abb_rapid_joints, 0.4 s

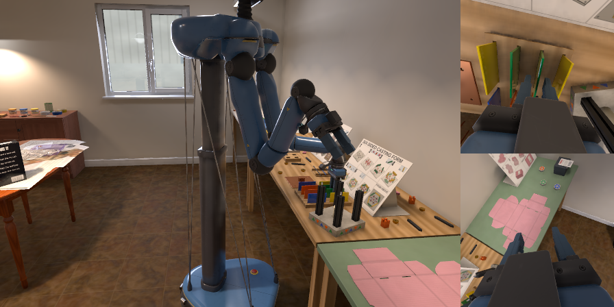R joints 30 15 143 0 -112 0, 463 -436 1257, 61 -35 -71, -50 -87 0, 60. L joints -5 7 83 0 -91 29, 479 183 866, 0 0 -100, 41 -91 0, 26. Torso joints 815. Base. Camera 413 -1328 1523, -30 90 -31, 95 32 1
T_ROB_R: MoveAbsJ [30.0,14.6,142.5,0.1,-112.3,0.2], vmax, fine, tool0;
T_ROB_R: g_MoveTo 60.0;
T_ROB_L: MoveAbsJ [-4.7,7.3,83.1,0.1,-90.5,29.0], vmax, fine, tool0;
T_ROB_L: g_MoveTo 25.8;
Set_torso [815.5];
Set_base [0.0,0.0,0.0];

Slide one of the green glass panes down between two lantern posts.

T_ROB_L: MoveAbsJ [-4.7,7.3,82.8,0.1,-90.2,29.0], vmax, fine, tool0;
T_ROB_L: g_MoveTo 1.1;
